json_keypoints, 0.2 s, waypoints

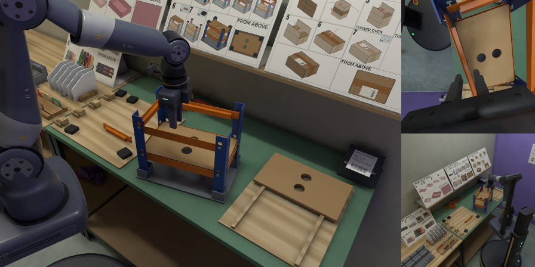R 470 -49 272, 0 0 -100, 80 60 0, 26. Base. Camera 120 -721 817, 43 66 -62, 85 -53 2
{"arm": {"points": [469.9, -48.6, 392.0, 451.4, -62.7, 272.0, 488.4, -34.7, 272.0]}, "base": [0.0, 0.0, 0.000]}

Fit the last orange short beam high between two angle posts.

{"arm": {"points": [464.9, -26.8, 409.6, 446.1, -40.5, 289.6, 483.1, -12.6, 289.6]}, "base": [0.0, -0.1, 0.000]}
